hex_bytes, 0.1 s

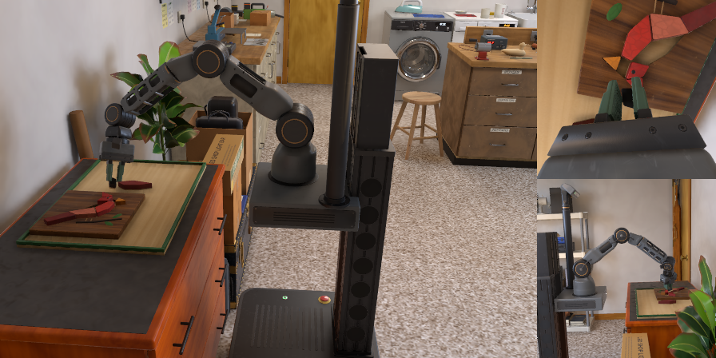R -457 659 1462, -6 88 -47, -90 -25 -35, 18. Base. Camera 755, 1 41 91, 100 -1 0

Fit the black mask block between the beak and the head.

83D80983C7AA890940D7C800800800
